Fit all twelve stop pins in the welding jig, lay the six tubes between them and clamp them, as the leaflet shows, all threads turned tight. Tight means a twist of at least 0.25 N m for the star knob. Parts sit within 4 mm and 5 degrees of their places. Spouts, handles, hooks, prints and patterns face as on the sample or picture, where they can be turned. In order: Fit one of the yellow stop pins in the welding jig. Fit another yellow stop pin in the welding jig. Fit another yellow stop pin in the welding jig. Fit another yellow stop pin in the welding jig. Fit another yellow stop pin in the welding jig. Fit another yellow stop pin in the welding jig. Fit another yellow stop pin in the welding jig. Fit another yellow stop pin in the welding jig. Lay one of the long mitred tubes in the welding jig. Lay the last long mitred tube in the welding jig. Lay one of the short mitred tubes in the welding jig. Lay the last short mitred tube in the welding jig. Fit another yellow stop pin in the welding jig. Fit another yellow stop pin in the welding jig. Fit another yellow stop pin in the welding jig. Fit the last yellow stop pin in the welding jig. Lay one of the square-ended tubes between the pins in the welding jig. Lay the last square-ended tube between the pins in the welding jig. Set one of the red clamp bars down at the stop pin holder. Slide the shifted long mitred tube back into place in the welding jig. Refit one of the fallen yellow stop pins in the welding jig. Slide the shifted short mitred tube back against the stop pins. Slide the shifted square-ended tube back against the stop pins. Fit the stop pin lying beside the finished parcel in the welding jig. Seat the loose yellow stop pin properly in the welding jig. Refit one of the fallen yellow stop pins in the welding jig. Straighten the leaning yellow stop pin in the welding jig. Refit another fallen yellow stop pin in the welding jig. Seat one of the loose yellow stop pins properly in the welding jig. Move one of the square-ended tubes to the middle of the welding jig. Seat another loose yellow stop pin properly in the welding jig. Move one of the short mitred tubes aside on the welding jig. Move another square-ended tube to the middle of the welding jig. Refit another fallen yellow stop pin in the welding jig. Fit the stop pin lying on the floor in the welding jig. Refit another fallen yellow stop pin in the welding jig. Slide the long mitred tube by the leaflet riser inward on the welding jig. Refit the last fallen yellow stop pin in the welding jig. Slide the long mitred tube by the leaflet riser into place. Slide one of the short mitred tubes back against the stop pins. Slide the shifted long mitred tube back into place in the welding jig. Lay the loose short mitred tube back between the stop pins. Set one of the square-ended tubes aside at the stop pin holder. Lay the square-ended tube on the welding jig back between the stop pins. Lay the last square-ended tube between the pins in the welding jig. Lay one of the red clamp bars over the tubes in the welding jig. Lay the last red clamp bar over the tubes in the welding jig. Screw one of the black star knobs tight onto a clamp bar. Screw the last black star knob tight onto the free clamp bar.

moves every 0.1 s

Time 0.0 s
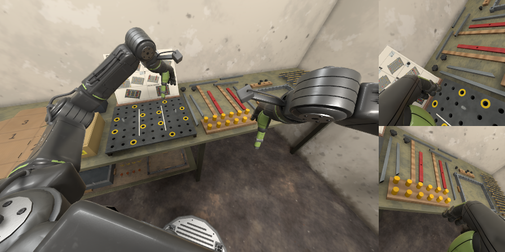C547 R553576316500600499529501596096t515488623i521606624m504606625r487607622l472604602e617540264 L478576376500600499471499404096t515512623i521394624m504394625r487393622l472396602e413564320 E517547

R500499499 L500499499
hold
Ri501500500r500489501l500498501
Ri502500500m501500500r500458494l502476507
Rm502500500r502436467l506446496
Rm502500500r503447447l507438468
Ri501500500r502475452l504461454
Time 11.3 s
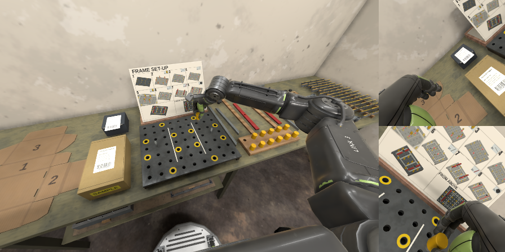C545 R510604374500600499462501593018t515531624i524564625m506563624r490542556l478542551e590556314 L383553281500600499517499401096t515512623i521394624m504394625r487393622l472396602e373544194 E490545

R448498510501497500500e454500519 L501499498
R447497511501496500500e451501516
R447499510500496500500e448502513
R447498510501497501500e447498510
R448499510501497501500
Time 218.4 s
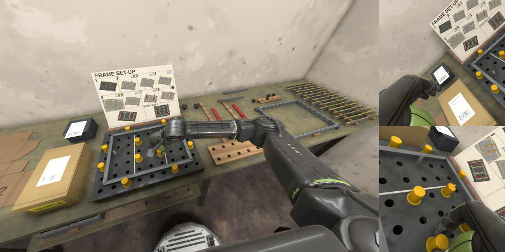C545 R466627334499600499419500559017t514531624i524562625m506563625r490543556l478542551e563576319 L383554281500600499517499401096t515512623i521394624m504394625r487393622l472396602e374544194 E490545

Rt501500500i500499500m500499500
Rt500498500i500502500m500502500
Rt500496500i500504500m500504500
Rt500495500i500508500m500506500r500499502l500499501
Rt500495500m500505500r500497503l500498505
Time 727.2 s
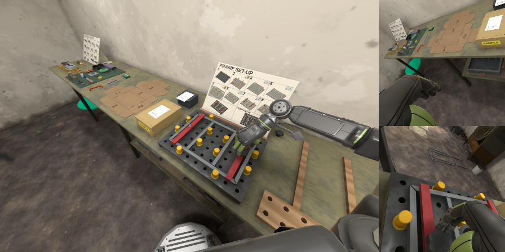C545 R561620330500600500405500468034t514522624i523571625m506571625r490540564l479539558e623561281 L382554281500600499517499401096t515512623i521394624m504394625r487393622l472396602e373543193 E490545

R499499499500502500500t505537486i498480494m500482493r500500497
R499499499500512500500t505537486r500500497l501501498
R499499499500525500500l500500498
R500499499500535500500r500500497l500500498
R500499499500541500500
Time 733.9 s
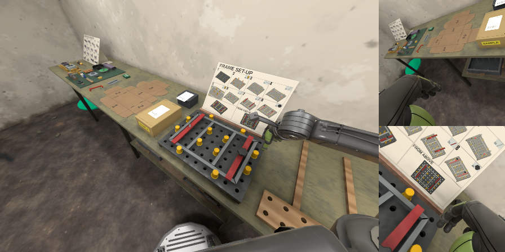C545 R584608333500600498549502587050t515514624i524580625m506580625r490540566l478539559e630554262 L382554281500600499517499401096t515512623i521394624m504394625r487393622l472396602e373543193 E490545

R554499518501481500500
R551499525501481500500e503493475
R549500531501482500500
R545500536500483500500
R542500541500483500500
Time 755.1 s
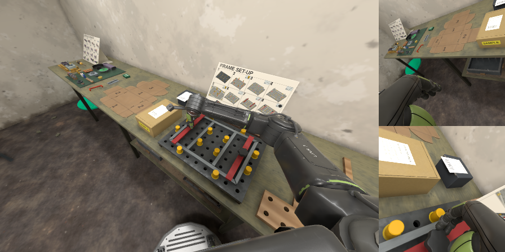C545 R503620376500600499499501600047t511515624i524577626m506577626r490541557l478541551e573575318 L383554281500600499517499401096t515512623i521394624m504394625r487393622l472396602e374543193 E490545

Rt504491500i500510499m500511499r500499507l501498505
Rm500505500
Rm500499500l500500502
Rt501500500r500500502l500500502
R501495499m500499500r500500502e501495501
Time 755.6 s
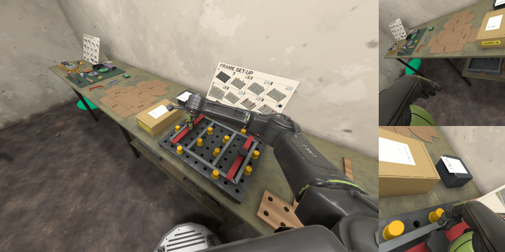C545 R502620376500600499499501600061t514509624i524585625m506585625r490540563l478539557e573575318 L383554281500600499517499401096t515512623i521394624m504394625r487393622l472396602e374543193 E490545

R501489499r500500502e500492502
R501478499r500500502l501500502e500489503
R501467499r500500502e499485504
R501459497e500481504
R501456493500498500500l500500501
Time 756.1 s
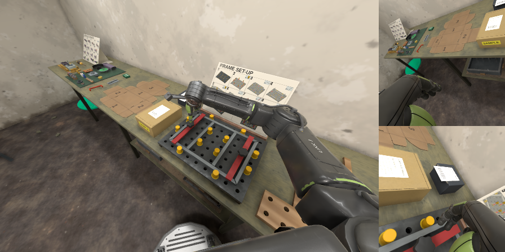C545 R502607375500600500499500600061t515509624i524585625m506584625r490540566l479539559e573568319 L383554281500600499517499401096t515512623i521394624m504394625r487393622l472396602e374543193 E490545

R502458487500495500500
R502459480500493500500
R503465471500491500500
R503472463499487500500
R503481457499485500500e520493494
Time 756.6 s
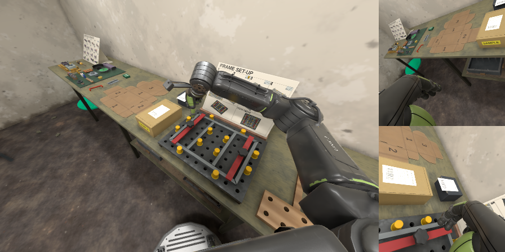C545 R503587361500600500481501598061t515509624i524585625m506584625r490540566l479539559e579560319 L383554281501600499517499401096t515512623i521394624m504394625r487393622l472396602e374543193 E490545

R503488452500483500500e520495493 Le500500500
R503495451500483500500e518499493
R503499449499482500500e519501492
R502499450499483500500e516501493
R502499452499483500500
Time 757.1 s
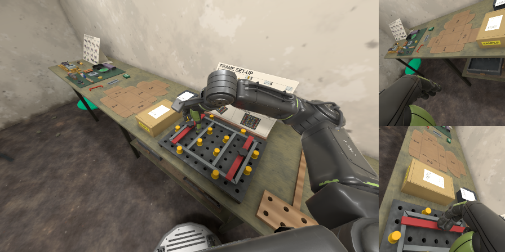C545 R504585338500600501455500589061t515509624i524585625m506584625r490540566l479539559e589559315 L382554281501600499517499401096t515512623i521394624m504394625r487393622l472396602e374543193 E490545

R503504461499486500500
R502507476499491500500
R501508489
hold
hold
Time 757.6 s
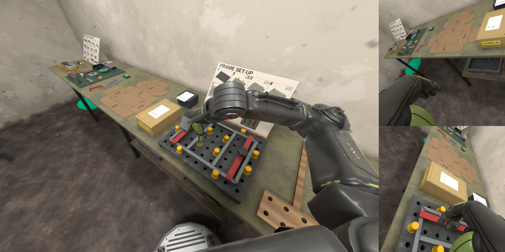C545 R504588326501600500443501582061t515509624i524585625m506584625r490540566l479539559e591561313 L382554281500600499517499401096t515512623i521394624m504394625r487393622l472396602e374543193 E490545

hold
R501499499
hold
hold
hold
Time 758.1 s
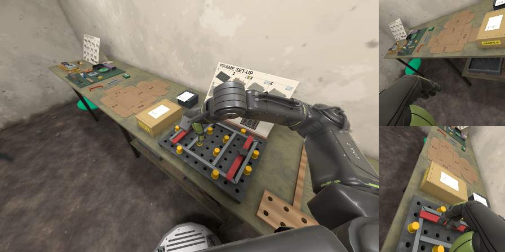C545 R504587326501600499443501582061t515509624i524585625m506584625r490540566l479539559e591561313 L382554281500600499517499401096t515512623i521394624m504394625r487393622l472396602e374543193 E490545

hold
hold
hold
hold
hold
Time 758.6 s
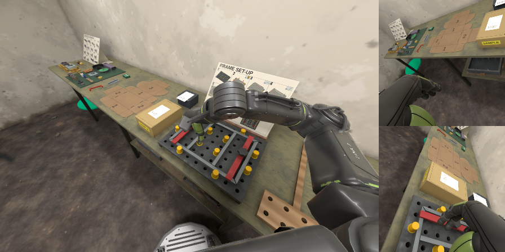C545 R504587326501600499443501582061t515509624i524585625m506584625r490540566l479539559e591561313 L382554281500600499517499401096t515512623i521394624m504394625r487393622l472396602e374543193 E490545

done
